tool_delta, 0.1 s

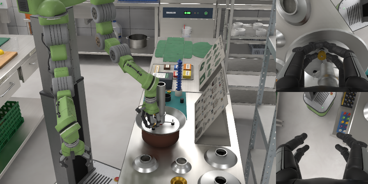R -290 973 1153, -3 94 34, 99 -1 10, 75, tips 18 -45 147, 18 45 147, -18 45 146, -18 -45 147. L 40 1026 1489, 0 100 0, -58 0 82, 0, tips 19 8 142, 18 -2 139, -18 -17 145, -18 17 146. Base. Camera 1149, -1 48 87, 100 3 0

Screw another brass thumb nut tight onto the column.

R500500500500500500501t500500500i500500500m500500500r500500500 L499506500500500536507t500508502i500489505m500508497r500491497 B500500500
